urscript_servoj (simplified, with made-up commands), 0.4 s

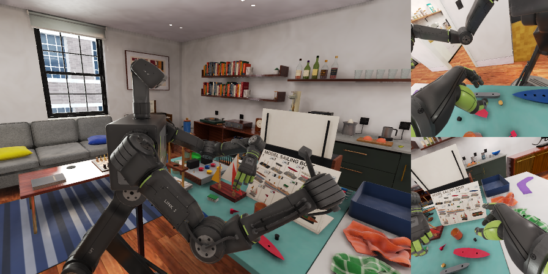R joints 49 27 2 76 75 -95 15, 568 -233 1078, -20 76 -62, 97 26 -1, 40, tips 14 45 124, 24 124 115, -1 75 126, -20 85 124, -31 105 102. L joints 60 15 -48 77 99 -99 -49, 425 3 983, -29 -4 -96, 35 93 -14, 36, tips 15 -21 124, 24 -72 125, 7 -73 125, -10 -40 66, -21 -39 60. Torso joints 442. Base. Camera 212 -799 1404, 8 97 -24, 100 -7 3
right: servoj([0.8512, 0.4716, 0.0424, 1.3301, 1.3105, -1.6514, 0.2631])
right: rq_move(150)
right: set_thumb([0.014, 0.045, 0.124])
right: set_index([0.024, 0.124, 0.115])
right: set_middle([-0.001, 0.075, 0.126])
right: set_ring([-0.020, 0.085, 0.124])
right: set_little([-0.031, 0.105, 0.102])
left: servoj([1.0542, 0.2542, -0.8458, 1.3407, 1.7317, -1.7290, -0.8626])
left: rq_move(159)
left: set_thumb([0.015, -0.021, 0.124])
left: set_index([0.024, -0.072, 0.125])
left: set_middle([0.007, -0.073, 0.125])
left: set_ring([-0.010, -0.040, 0.066])
left: set_little([-0.021, -0.039, 0.060])
set_torso([0.442])
set_base([0.000, 0.000, 0.0000])

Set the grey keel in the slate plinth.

right: servoj([0.8520, 0.4714, 0.0422, 1.3298, 1.3105, -1.6518, 0.2641])
right: rq_move(149)
right: set_thumb([0.013, 0.044, 0.125])
right: set_ring([-0.021, 0.084, 0.124])
right: set_little([-0.029, 0.106, 0.102])
left: servoj([1.0320, 0.1645, -1.0285, 1.2965, 1.6424, -1.6277, -1.1625])
left: rq_move(158)
left: set_ring([-0.010, -0.041, 0.066])
left: set_little([-0.021, -0.039, 0.059])
